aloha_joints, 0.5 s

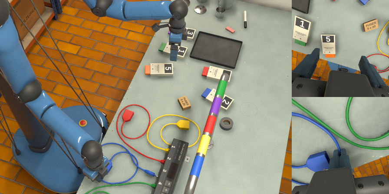R joints 30 -2 80 0 -77 -3, 367 -381 16, 1 0 -100, -45 -89 0, 5. L joints -6 27 77 0 -105 6, 594 166 222, 0 0 -100, 0 -100 0, 94. Torso joints 802. Camera 665 -953 1427, -10 57 -81, 99 17 -1
[-0.097, 0.476, 1.350, 0.000, -1.826, 0.096, 1.00, 0.523, -0.029, 1.388, 0.002, -1.352, -0.052, 0.05, 0.802]

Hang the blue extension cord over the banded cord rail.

[-0.097, 0.477, 1.348, 0.000, -1.826, 0.096, 1.00, 0.506, -0.078, 1.700, 0.027, -1.525, -0.052, 0.00, 0.802]
